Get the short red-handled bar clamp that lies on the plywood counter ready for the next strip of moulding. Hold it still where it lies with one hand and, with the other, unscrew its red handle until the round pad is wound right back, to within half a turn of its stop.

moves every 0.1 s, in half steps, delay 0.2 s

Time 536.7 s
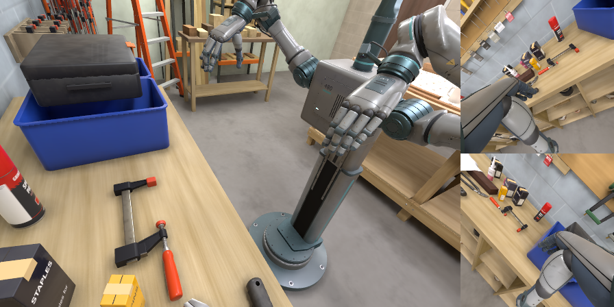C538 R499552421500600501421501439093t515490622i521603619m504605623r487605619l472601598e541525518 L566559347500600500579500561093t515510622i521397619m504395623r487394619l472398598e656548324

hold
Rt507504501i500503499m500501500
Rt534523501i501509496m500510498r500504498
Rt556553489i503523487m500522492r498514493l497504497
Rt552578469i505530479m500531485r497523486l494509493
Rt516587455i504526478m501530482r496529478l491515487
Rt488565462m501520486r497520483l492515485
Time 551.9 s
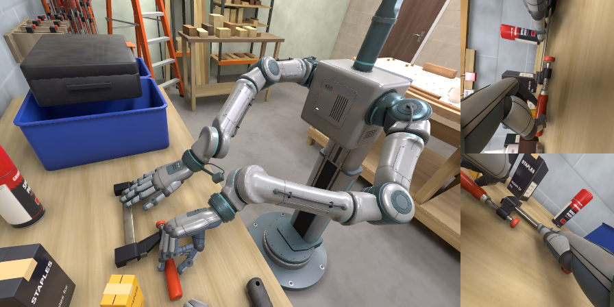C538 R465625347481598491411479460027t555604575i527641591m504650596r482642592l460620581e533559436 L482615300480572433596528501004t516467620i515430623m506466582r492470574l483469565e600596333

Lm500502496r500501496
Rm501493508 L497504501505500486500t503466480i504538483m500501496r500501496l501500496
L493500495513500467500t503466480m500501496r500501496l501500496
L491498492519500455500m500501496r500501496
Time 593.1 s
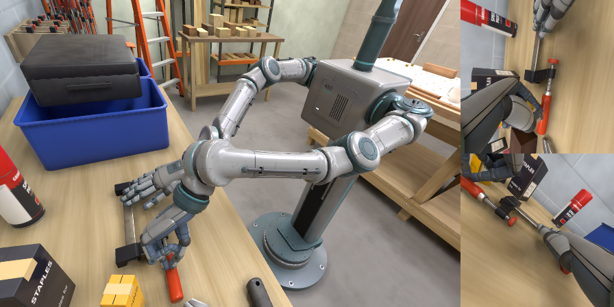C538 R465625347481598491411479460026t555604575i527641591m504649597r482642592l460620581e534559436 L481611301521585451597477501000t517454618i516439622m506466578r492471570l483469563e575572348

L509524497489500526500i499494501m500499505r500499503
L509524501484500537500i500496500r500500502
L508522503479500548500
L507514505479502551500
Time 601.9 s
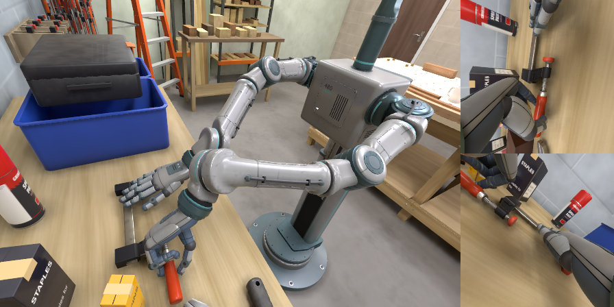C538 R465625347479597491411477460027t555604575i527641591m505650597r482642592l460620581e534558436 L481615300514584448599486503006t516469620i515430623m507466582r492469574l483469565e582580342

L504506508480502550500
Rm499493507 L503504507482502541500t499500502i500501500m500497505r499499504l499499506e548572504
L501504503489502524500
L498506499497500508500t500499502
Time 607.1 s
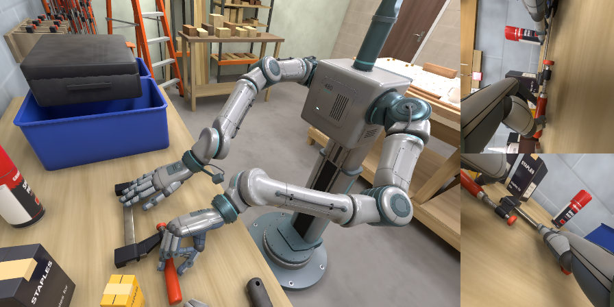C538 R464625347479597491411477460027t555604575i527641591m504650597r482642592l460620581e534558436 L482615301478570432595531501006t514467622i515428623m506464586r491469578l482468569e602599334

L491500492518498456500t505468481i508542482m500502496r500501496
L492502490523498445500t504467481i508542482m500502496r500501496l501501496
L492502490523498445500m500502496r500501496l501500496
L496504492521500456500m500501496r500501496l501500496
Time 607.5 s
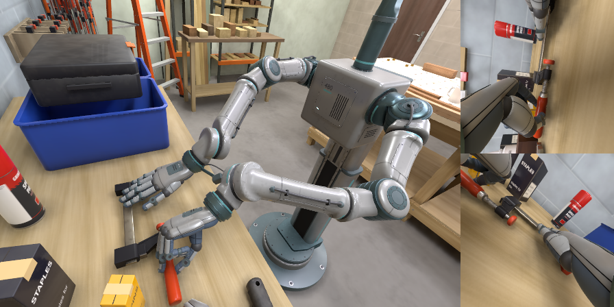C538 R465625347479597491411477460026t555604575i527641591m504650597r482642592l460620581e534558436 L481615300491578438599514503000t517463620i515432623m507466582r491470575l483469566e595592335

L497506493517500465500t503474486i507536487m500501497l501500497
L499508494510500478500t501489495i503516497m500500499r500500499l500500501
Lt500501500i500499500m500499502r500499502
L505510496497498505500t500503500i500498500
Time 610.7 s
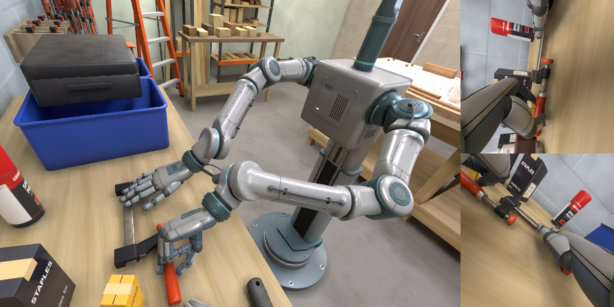C538 R464625347479597491411477460026t555604575i527641591m504649598r482642592l461620581e534558436 L482615300487576436598519503003t516465620i515427623m507467577r492471569l483469560e598592333

Lt505467479i508544481m500502496r500501496l501501497
Rm499494507 Li508541483m500502496
Rm499492508 Lt504467480i508542482m500501496r500501496l501501496
Rm500492509 Lt504468481m500501496r500501496l501500496
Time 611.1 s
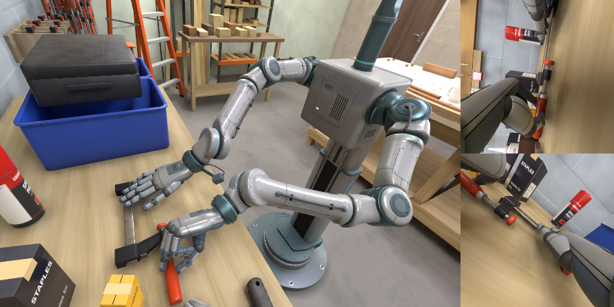C538 R464625347479597491411477460026t555604575i527641591m505649598r482642592l461620581e534558436 L482615300478570432595531501000t516463620i515432623m507466582r492470575l483469566e602599334

Rm500491509 Lt504469481m500501496r500501496l501500496
Rm500493508 Lt504470482i508541483m500501496r500501496l501500497
Rm500491509 L498504499501500496500t503471483i507540484m500501496r500501496l500500497
Rm500493507 L495502497507500483500i507539484m500501496r500501496
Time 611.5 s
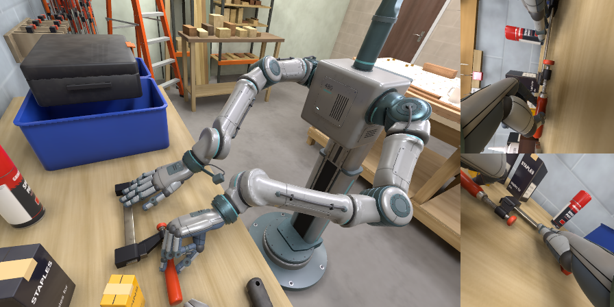C538 R465625347479597491411477460026t555604575i527641591m504649598r482642592l461620581e534558436 L482615300478570432595531502000t516462620i515432623m507467578r492471570l484470561e602599334

Rm500492508 L493500493514500466500t503472484m500501496r500500496
Rm500494506 L491500492521500452500t503473485i507538485m500500497l500499499
L490500490524498444500t503474486i507537486m500500497r500500497
Rm499494506 L492502490522498450500m500499498r500499497
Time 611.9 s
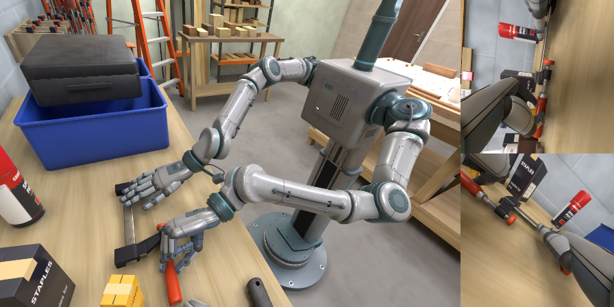C538 R464625347479597491411477460026t555604575i527641591m505649598r482642592l461620581e534558436 L481615300487576436598519503000t516462620i515432623m507468573r492472566l483470558e597595334

L496504492517500461500
L499504494512500472500t501483492i504525493r500500499
Rm499493508 L502506494509500484500t500496498i501506499m500500501r500500501
Rm499492508 L502508494501500498500t500502500i500499500m500501501
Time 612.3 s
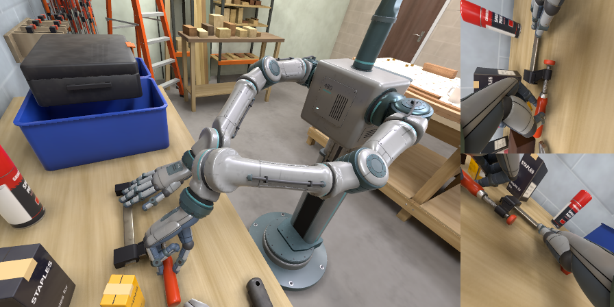C538 R464625347479597491411477460027t555604575i527641591m505650596r482642592l461620581e534558436 L480614300516584449599483503000t516462620i515432623m507467570r492471564l483469556e580578344

L503508495494500513500t500503500i500498500
Rm499493508 L505508496490500522500
Rm499492509 L506508499487500530500
Rm499492509 L507506505480500542500
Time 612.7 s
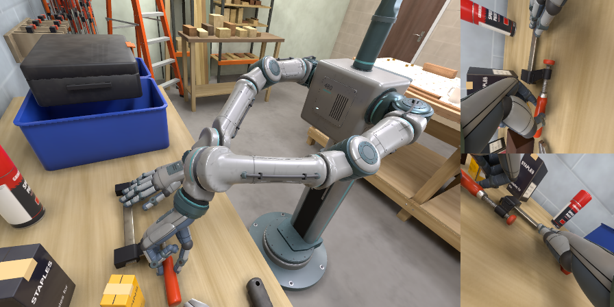C538 R464625347479597491411477460026t555604575i527641591m505649597r482642592l461620581e534558436 L481615300517585450598481502001t516464620i515429623m507468571r492471565l483469557e578577345

Rm500493508 L507504507476500552500
L505504506479502551500
L503504507483502542500t499504502m499495516r499497513l499499514e553564498
L502504504490502525500t500495499i502513498m499496514r499498511l499499513
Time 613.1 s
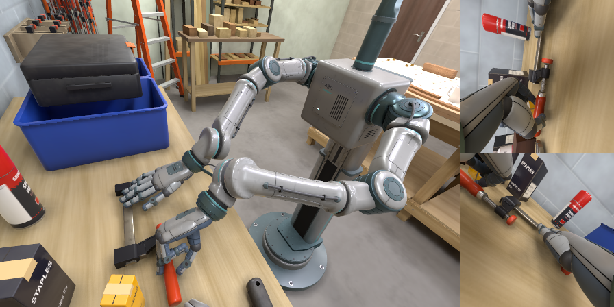C538 R464625347479597491411477460026t555604575i527641591m504650597r482642592l461620581e534558436 L482615300493578438599512504003t516465620i515427623m507468571r492471565l483469557e595591334

Lt502481492i504528493m500498508r499499505l500499507
Lt505468483i507541485m500501496r500501496l501500497
L497504498501500496500t505468481i507540483m500502496r500501496l502500496
L495502497508498478500i508540483m500501496r500501496l502500496
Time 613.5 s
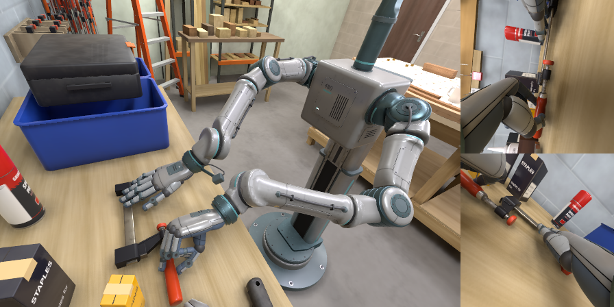C538 R465625347479597491411477460027t555604575i527641591m504650597r482642592l461620581e534558436 L482615300477570432595531501001t516463620i515431623m506465584r491469576l482468568e602599334

L493500493516498463500m500501496r500501496l501500496
L491500492522500450500m500501496r500501496
L491500489524500444500m500501496r500501496l500501496
Rm499493507 L491502492521500452500t503470482m500501496r500501496
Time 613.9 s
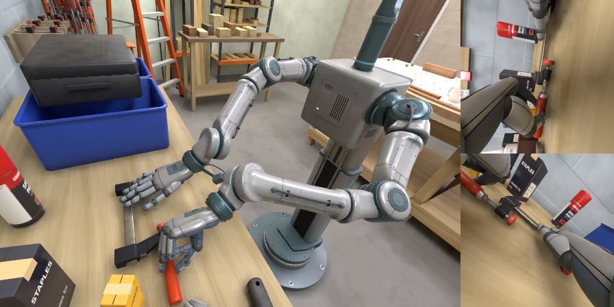C538 R465625347479597491411477460026t555604575i527641591m504650597r482642592l461620581e534558436 L481615300488576437598518503000t517462619i515432622m506467578r492471571l483468562e597594334

L495504494518498464500m500501496r500500496l500500497
L499506494513498475500t502482492i504524494m500500499r500500499l501500500
L501506496505500486500t500498500i500502500m500500502r500500502l500500502
L503508495498500499500t501501500i500499500l500500502
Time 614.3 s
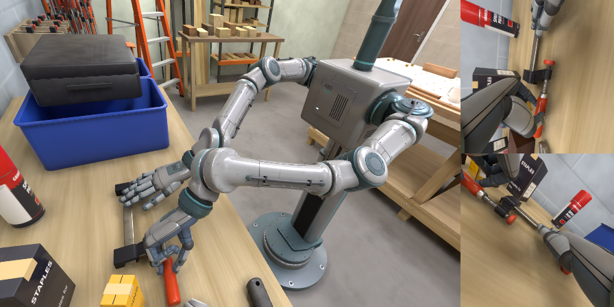C538 R464625347479597491411477460026t555604575i527641591m505650597r482642592l461620581e534558436 L480614300517585450598482503000t516461619i515432622m507468574r492472567l483469558e579577345

L505508496493500514500
L505508496490500525500
Rm499492508 L506508499484500533500
L507508505478500546500i500503500
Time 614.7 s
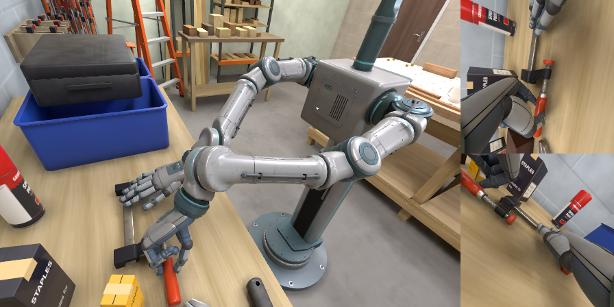C538 R464625347479597491411477460026t555604575i527641591m505650597r482642592l461620581e534558436 L481614300517585450598482503000t516463619i515428623m507468575r492472569l483469559e579577344

Rm500492509 L507506507478502553500i500504500
Rm499493508 L504504508480502550500
L503504507483502539500t499496499i502513498m500496510r499497508l499499511e549562500
L501502503490502522500t501481492i505529493m500498507r500498505l500499508
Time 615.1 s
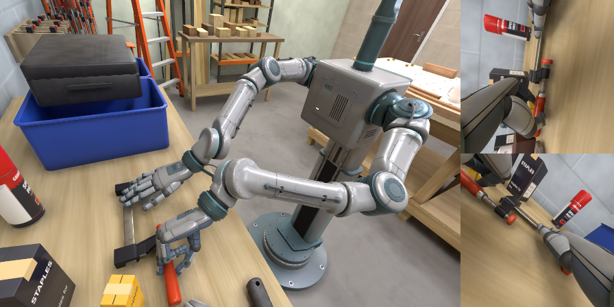C538 R464625347479597491411477460026t555604575i527641591m504649597r482642592l461620581e534558436 L482615300492578438599513503001t517463619i514427623m507468575r492472569l483469559e596591334

Lt504469482i508542484m500499501r500499499l501500502
Lt504468481i507541483m500501496r500501496l502500496
Lt504467480m500501496r500501496
Rm500493508 Lm500501496r500501496l501500496
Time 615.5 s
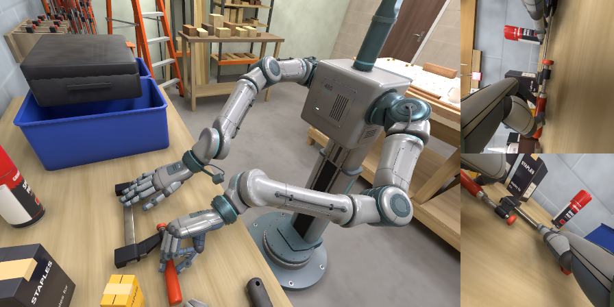C538 R465625347479597491411477460026t555604575i527641591m504650597r482642592l461620581e534558436 L482615300478570432595531501000t517462619i515431623m507466582r492470574l483469566e602599334

Lm500501496r500501496l500500496
Lm500501496r500501496
Lm500501496r500501496l500500497
L498502499503500492500m500501496r500500496
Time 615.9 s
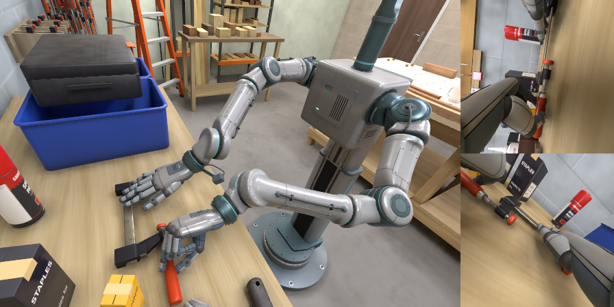C538 R465625347479597491411477460027t555604575i527641591m504650597r482642592l461620581e534558436 L482615300478570432595531501000t517461619i515431623m507467576r492471568l483469559e602599334

L495500497511500476500
L492498494518500459500i507541483m500500497
L491498492521500449500
Rm500493507 L491498492523498445500r500499498
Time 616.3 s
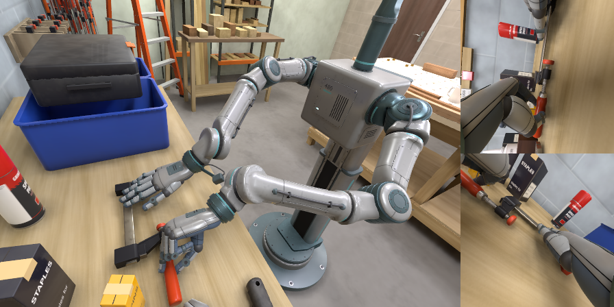C538 R465625347479597491411477460026t555604575i527641591m504650597r482642592l461620581e534558436 L481615300487576436598520503000t518461619i515431623m507468571r492472565l483469557e599596334

L493500493522498454500
L495502494516500467500t503471483i507539484
L499504494510500478500t501485493i503520495r500500499
Rm499493508 L501506496t500501500i500499500r500501501
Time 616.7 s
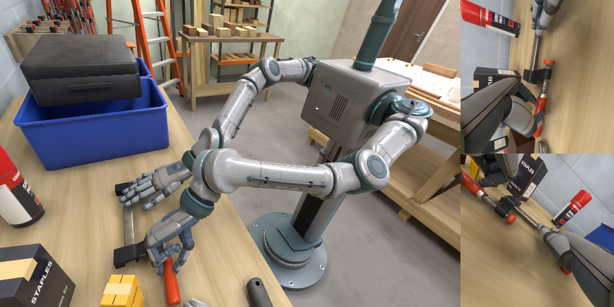C538 R464625347479597491411477460027t555604575i527641591m505650597r482642592l461620581e534558436 L481614300515585449599484503000t518461619i515431623m507468570r492471564l483469556e582580342

L501506496498500503500t500502500i500498500
L504506498491500516500t500502500
L506506499489500524500
L504508501485500536500
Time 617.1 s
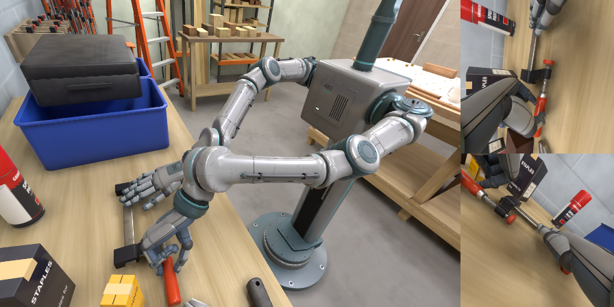C538 R464625347479597491411477460027t555604575i527641591m505650597r482642592l461620581e534558436 L481614300518585450598480502000t517463619i515427623m507468570r492472565l483469557e577575347

L505506503479500548500i501502500
L508506506477502555500t498506502i501501500m499496517r499497513l499499513
L507506507479502551500t498501501i501506499m499497516r499497511e570570483
L504504505485502536500t500490497i502518497m499498510r499498506l500499508e542558502
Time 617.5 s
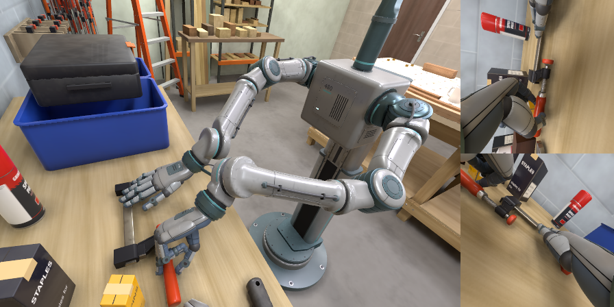C538 R464625347479597491411477460027t555604575i527641591m504650597r482642592l461620581e534558436 L481615300494579439599510504002t517464619i515427623m507468570r492472566l483469557e592588335

L499504502491500516500t503474488i504532491m500500498r500500497l501500499
Lt505467481i506541484m500502496l502500496
Rm500493508 L498504499500500500500i507539484m500502496r500501496l502500496
L497502498505500489500t505467480i507539484m500501496r500501496l501500496
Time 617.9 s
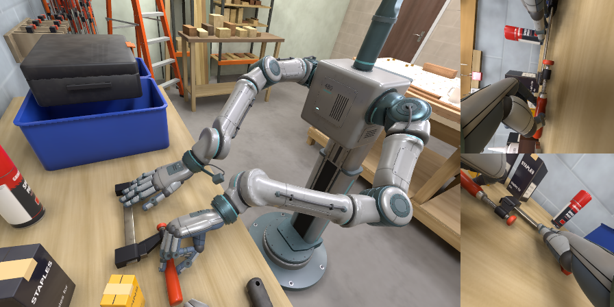C538 R465625347479597491411477460026t555604575i527641591m504650597r482642592l461620581e534558436 L482615300478570432595531501000t516463620i515432622m506466582r492470574l483469566e602599334

L493500495512500472500m500501496r500501496l501501496
Rm500494507 L493500493518500456500i507539483m501501496r500501496l500501496
L491500492522500447500t504468481m501501496r500501496l500500497
Rm500493507 L491500492524500448500i507540483m500501496r500501496
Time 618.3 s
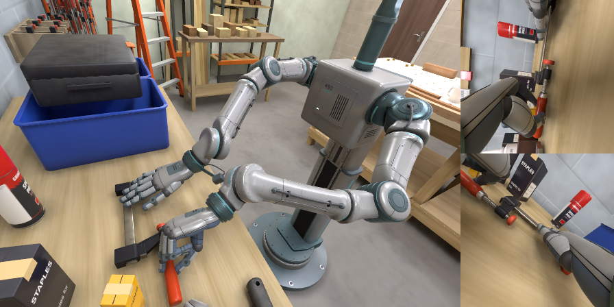C538 R465625347479597491411477460026t555604575i527641591m504650597r482642592l461620581e534558436 L481615300488576436598518503000t516462619i515431623m506467577r492471570l484469561e598596334

Rm500494506 L493502493521498456500
L495504494516498467500t503473485i506535487m500500498l500500499
Rm499493507 L499504494509500480500t501488495i502515497m501500500r500500499
L502506497t500501500i500499500m500500502r500500501l500500501
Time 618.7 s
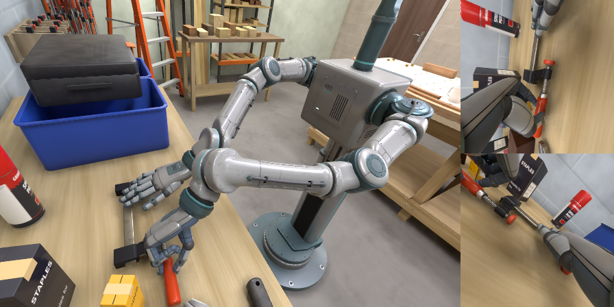C538 R464625347479597491411477460027t555604575i527641591m505650597r482642592l461620581e534558436 L481614300516585449598483503000t516461619i515431623m507468573r492472566l483469558e581580342

Rm499492508 L502508497497500505500t500502500i500499500m500500502
L504508498492500519500
Rm499491509 L506506499489500526500
L507506500484500537500
